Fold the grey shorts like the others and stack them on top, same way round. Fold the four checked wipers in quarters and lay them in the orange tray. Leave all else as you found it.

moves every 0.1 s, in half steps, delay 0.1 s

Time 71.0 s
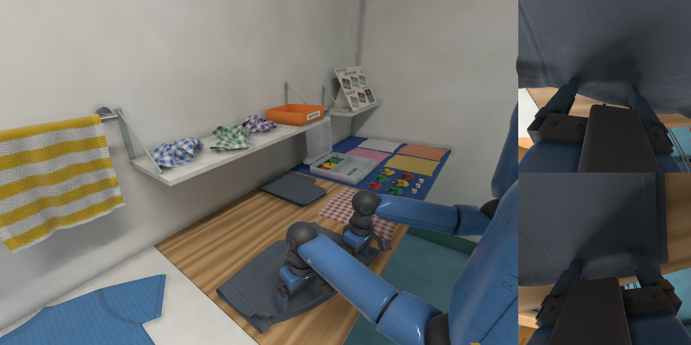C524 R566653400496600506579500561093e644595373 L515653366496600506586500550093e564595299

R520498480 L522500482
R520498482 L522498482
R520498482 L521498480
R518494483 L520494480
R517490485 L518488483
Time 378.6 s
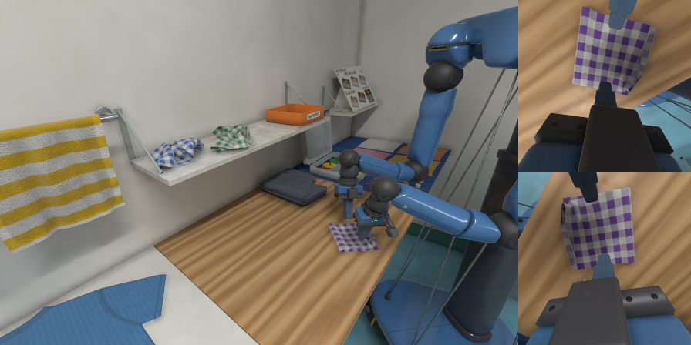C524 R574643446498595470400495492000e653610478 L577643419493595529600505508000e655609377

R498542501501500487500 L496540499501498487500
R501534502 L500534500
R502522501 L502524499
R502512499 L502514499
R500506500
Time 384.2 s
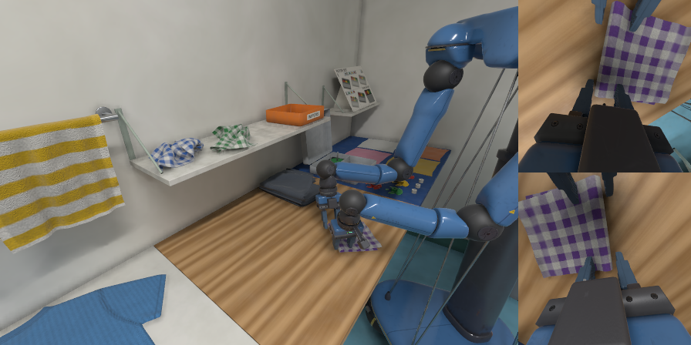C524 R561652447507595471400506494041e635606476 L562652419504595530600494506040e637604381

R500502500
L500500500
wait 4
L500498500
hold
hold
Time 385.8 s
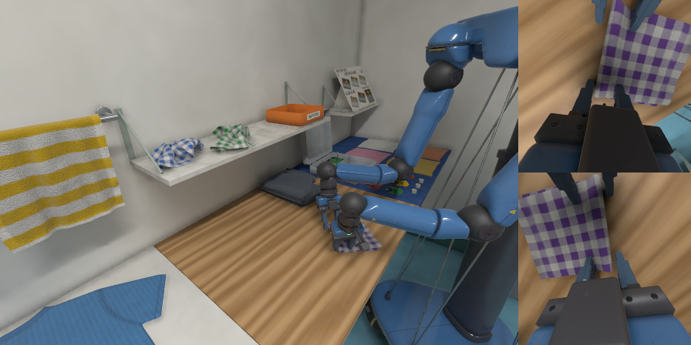C524 R561653447507596471400505495041e635606476 L562654419503595530600495506041e637604381

hold
R501504502500500500493 L500506500500500500493
R504504501 L504506501
R506504500500500500486 L506506500498500501486
R506504500 L508506500
R504504501500500500490 L506506500500500500490
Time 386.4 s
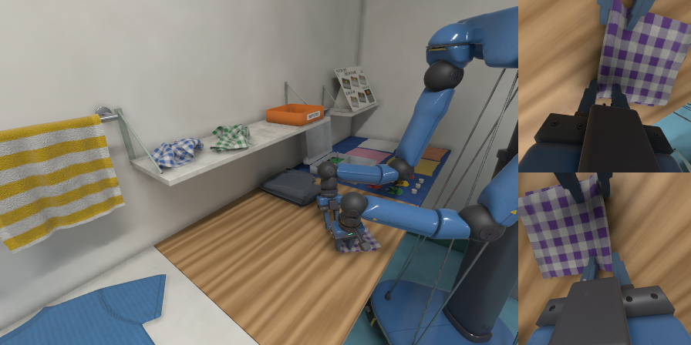C524 R562653447507596471400505494027e636607476 L563654419503596529600495506027e638604381

R506506500500500500490 L508506500499500498490
R506506500500500500494 L508506500499500498492
R508506500 L508506500500500500500
R508506500500500500495 L508506498500500500496
R509506502 L508506500
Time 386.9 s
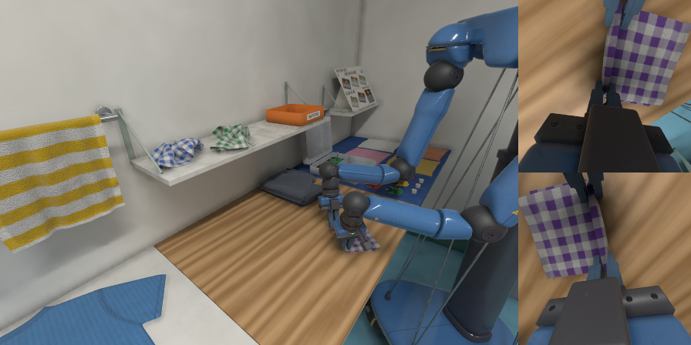C524 R563653447506595471400505494012e637607476 L565653420503595530600495506011e639605381

R509506502500500500495 L508506500
R509506502499500498495 L510506499
R508506500 L510506497
R506506500502500499500 L508508498
hold
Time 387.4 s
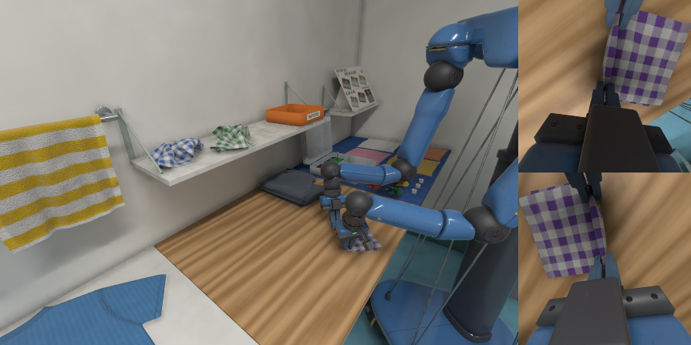C524 R565653447507595470400505494009e639607477 L566653420503595530600495505007e641605380

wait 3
L503506497
hold
L502506499
hold
hold
R504500501500500500500 L504500499
R506492500501500502500 L504492499499500502500
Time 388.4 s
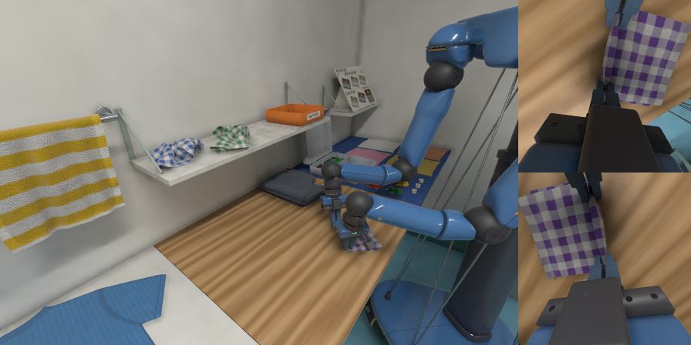C524 R565653447506596471400505494009e639608477 L567653420503595530600495505007e641605380

R506476500499500504500 L506476498500500506500
R506458500500500508500 L508458500500500508500
R509442502501500510500 L508442500499500511500
R511432501499500513500 L508432500499500513500
R509426502498498517500 L509424502500498516500
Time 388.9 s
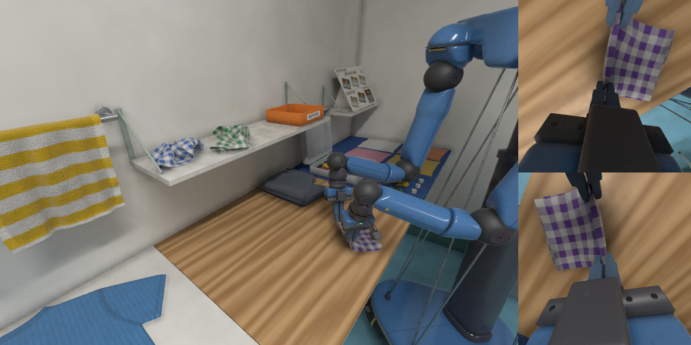C524 R567643447499596471400498495009e643608477 L569643420496596529600503505007e644607380

R506422500499498521500 L509422502499498519500
R506420500499500521500 L508422500497500521500
R506422500497500521500 L504422501498500523500
R503422497498498523500 L502422499500500523500
R498420492499498525500 L498420494498500523500
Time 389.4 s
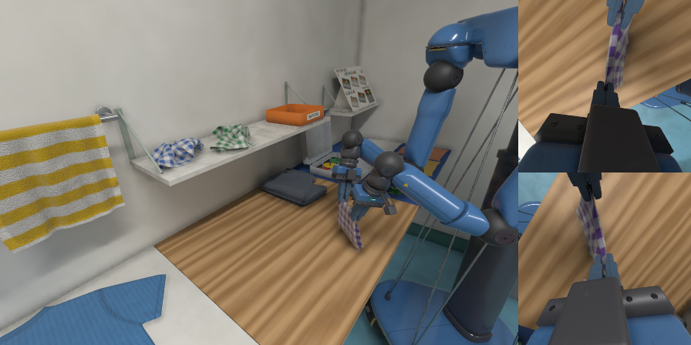C524 R569621447480593469403477494008e647609477 L570621420476593528597523506005e648607380

R487424483499500525500 L491424482499500525500
R480428470499500525500 L480426470499498527500
R473432462499498525500 L473432462499498525500
R468434459497498526500 L469434461499500525500
R466434459497500526500 L466434459499500525500
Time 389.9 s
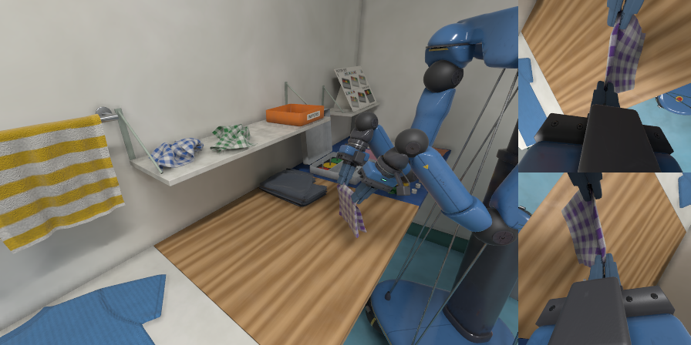C524 R564600440458585468412454493007e642608475 L566600413454585526588546507005e647607380

R467430463499500525500 L467432463499498525500
R471428470499500525500 L471428470497498526500
R473424478499500525500 L473424478497500526500
R473422484499500525500 L473422484499500525495
R472422489498500523500 L472422489498500523500
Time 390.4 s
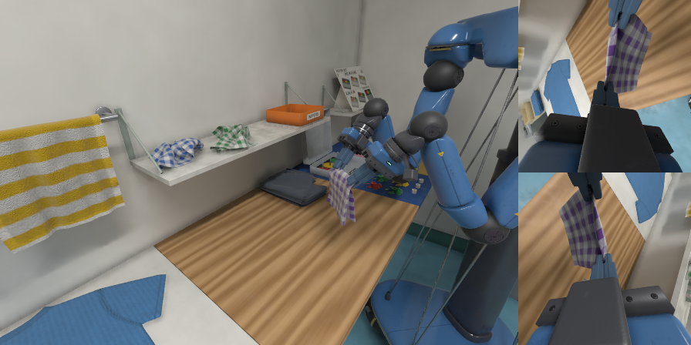C524 R556580432439572466426434494004e633605469 L558580404434571524574567506005e639605380

R472424495498500523500 L472424495498500523500
R473428499497500521500 L473428499499500521500
R477438500498500517500 L478438502498500517500
R482452503500500515500 L482452501500500515500
R488468503499500511500 L488468501501500510500
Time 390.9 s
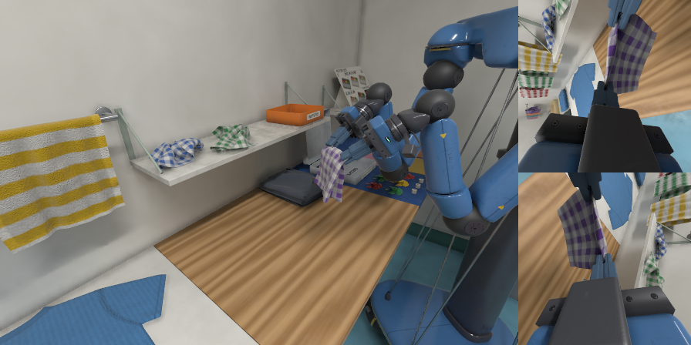C524 R548560430426558465440420495004e622600464 L550560403422558523561579504004e628600382

R494480502 L494480502500500506500
R498490501501500502500
hold
L500500500
R500500500
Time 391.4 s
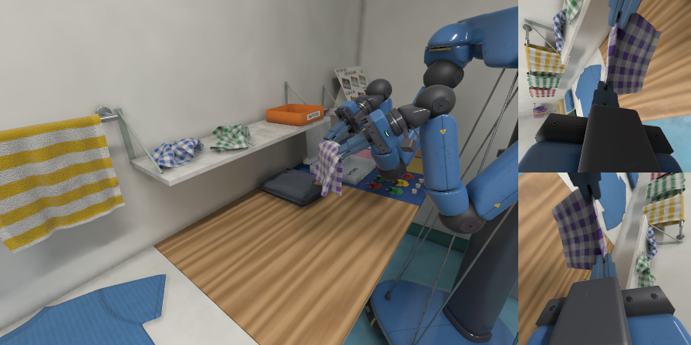C524 R547557431424555465442418495004e619598463 L549557403420555523557582504004e625599383

hold
L500498500
R500494500e502494501 L500492500e502494499
R500482500e502484501 L502482499e502484499
R502470499e502472501 L502472499e504472499
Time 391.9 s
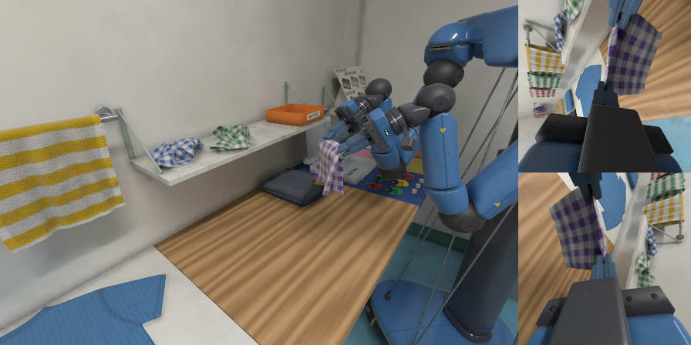C524 R547556431424555465442418495004e619598463 L549556403420555523557582504004e625598383

R502460499e501462502 L502462499e502462499
R502452499e496456499 L502452499e496456501
R501448502e491454498 L500446500e488452503
R500452500e496456499 L500452500e494456502
R500456500e498458501 L500456500e498458501
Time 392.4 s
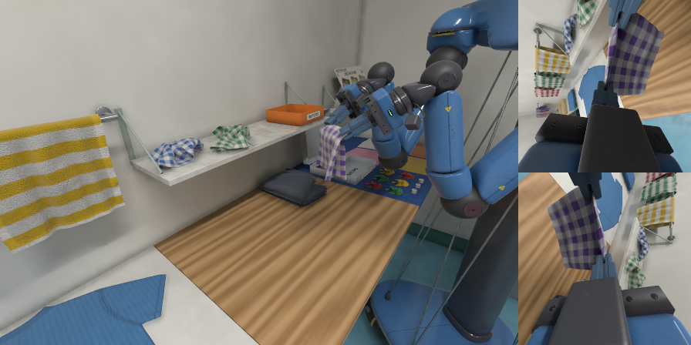C524 R547543431424555465443418495004e618587462 L549543403420555523557582504004e624587383

R500458500e500460500 L500458500e500460500
R500458500e501460502 L500458500e500460500
R502458499e501460502 L502458499e502460499
R502458501e502460501 L502458499e502460499
R500460500e502460501 L500460500e502460499
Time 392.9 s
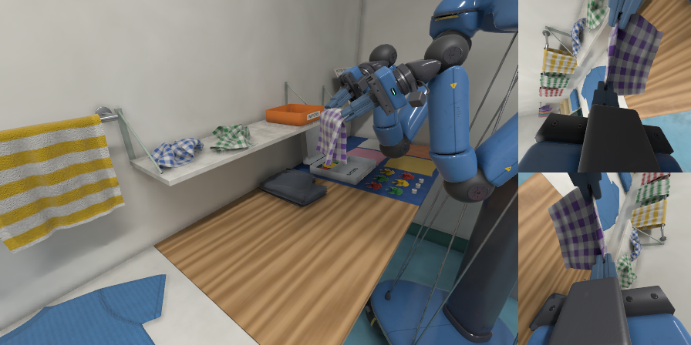C524 R547531431424555465443418495004e617575462 L549531403420555523557582504004e623575383

R500462500e502462501 L500460500e502462499
R500460500e501462502 L500460500e500462500
R500458500e501460502 L500460500e500460500
R500458500e502460501 L500460500e502460499
R502460499e502460501 L502458499e502460499
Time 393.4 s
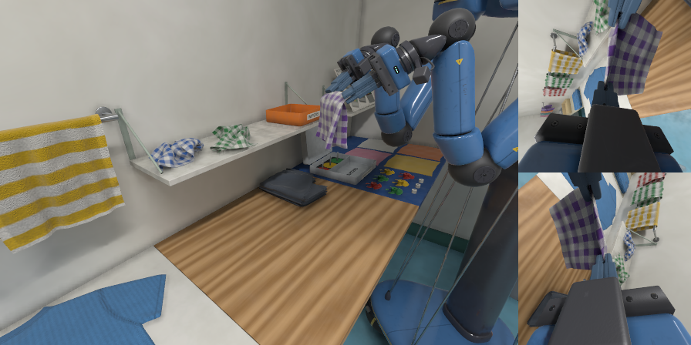C524 R547520431424555465443418495004e618564462 L549520403420555523558582504004e624564383

R502464501e507464502 L502462501e506462498
R501472502e514470507 L501472502e514468498
R500484500e510482506 L500486500e512482497
hold
hold
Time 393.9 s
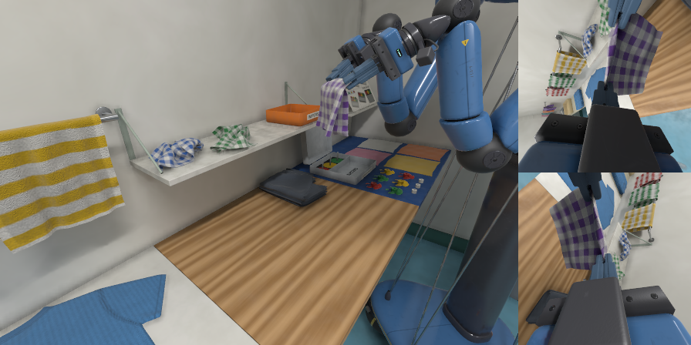C524 R547513431424555465442418495004e620554463 L549513403420555523558582504004e626554383

hold
hold
hold
hold
B501501495
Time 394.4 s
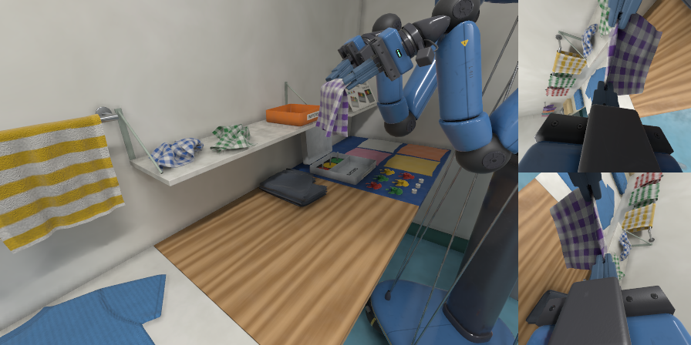C524 R547513431424555465442418495004e619555463 L549513403420555523558582504004e626555383

B502501486
B503501474
B504501464
B505501454
B506501446
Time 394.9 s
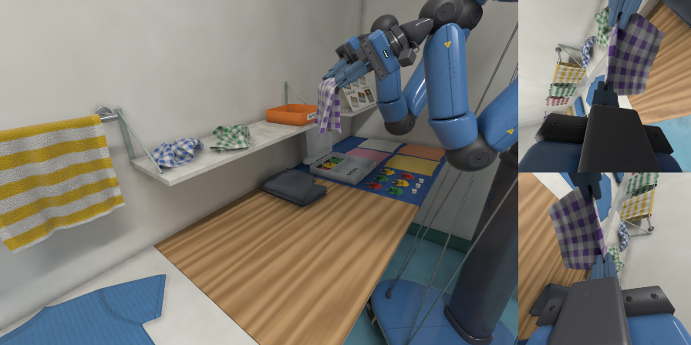C524 R546513442421555472442418501004e621555467 L546513415422555531558582499004e621555386

B507502438
B507502432
B508502428
B509502426
B509503424
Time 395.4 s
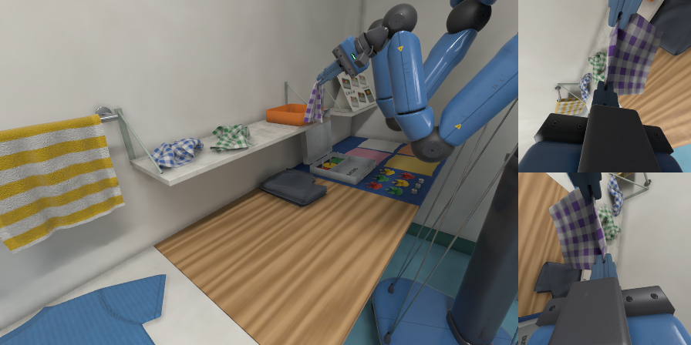C524 R551513476417555493444418515004e629555480 L543513450433555549556582485004e609555402

B508502424
B508502426
B508502429
B507502435
B506502442
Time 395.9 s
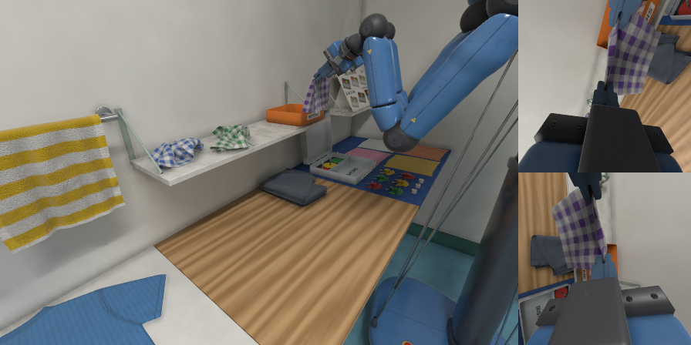C524 R565513511418555517451418531004e641555493 L550513488449555566549582469004e600555424

B506502449
B505501457
B504501467
B502501478
B501500490
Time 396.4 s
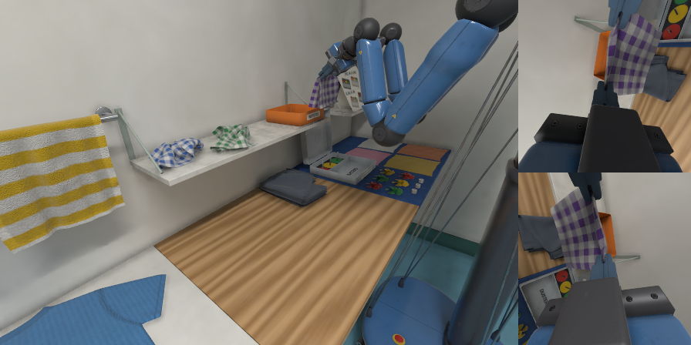C524 R578513529422555530457418538004e651555499 L560513509461555574543582462004e598555438

hold
hold
hold
hold
hold
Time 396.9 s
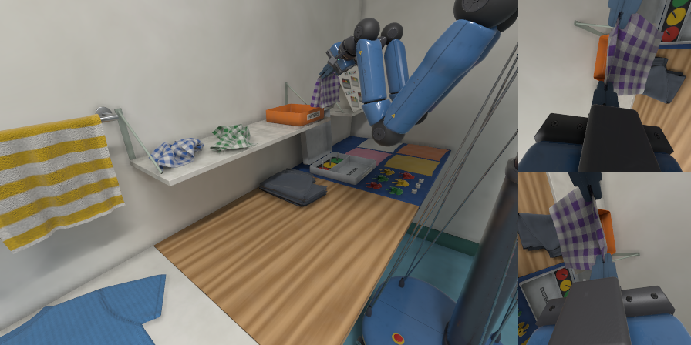C524 R579513530423555531457418539004e652555499 L561513509462555574543582461004e598555440

hold
R497500503 L497498503
R491498506 L491498506
R485498514 L485498514
R477498523 L477500523
